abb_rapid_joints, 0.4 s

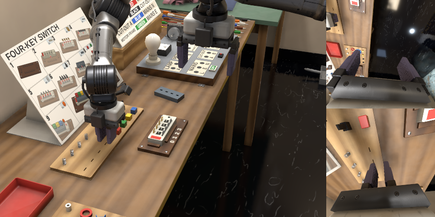R joints 17 34 -35 85 38 -82 25, 451 -310 867, -1 0 -100, 0 100 0, 18. L joints 70 11 -80 94 71 -97 80, 477 -39 1141, 0 0 -100, 0 100 0, 94. Torso joints 551. Base. Camera 1263 150 1528, -80 -29 -53, -35 94 0
T_ROB_R: MoveAbsJ [16.6,34.1,-34.8,85.2,37.9,-82.4,25.1], vmax, fine, tool0;
T_ROB_R: g_MoveTo 18.3;
T_ROB_L: MoveAbsJ [69.9,11.0,-80.3,94.1,70.6,-96.8,80.3], vmax, fine, tool0;
T_ROB_L: g_MoveTo 94.0;
Set_torso [551.4];
Set_base [0.0,0.0,0.0];

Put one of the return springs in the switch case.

T_ROB_R: MoveAbsJ [25.8,32.6,-33.9,67.9,41.2,-78.8,13.6], vmax, fine, tool0;
Set_base [-0.1,0.0,0.0];
